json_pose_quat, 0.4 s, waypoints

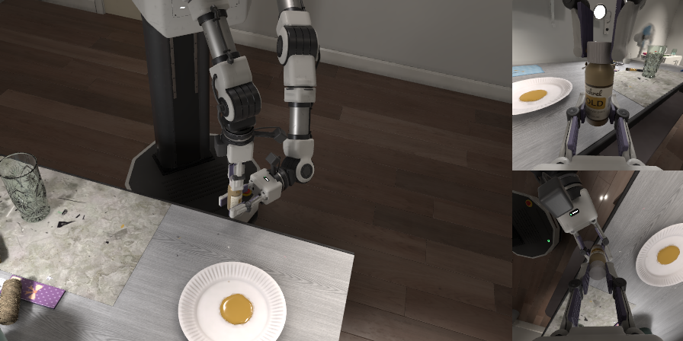R 638 -153 157, 0 0 -100, 97 -23 0, 26. L 640 -166 72, 17 -99 0, -99 -17 0, 31. Camera 1295 -514 939, -60 38 -71, 47 88 7
{"right": {"position": [0.638, -0.153, 0.157], "rotation": [0.002, -0.783, -0.622, 0.001], "gripper": 0.026}, "left": {"position": [0.640, -0.166, 0.072], "rotation": [0.456, 0.542, -0.454, 0.540], "gripper": 0.031}}

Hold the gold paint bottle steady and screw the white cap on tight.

{"right": {"rotation": [0.000, -0.972, -0.236, 0.002], "gripper": 0.000}, "left": {"rotation": [0.455, 0.543, -0.455, 0.540], "gripper": 0.000}}
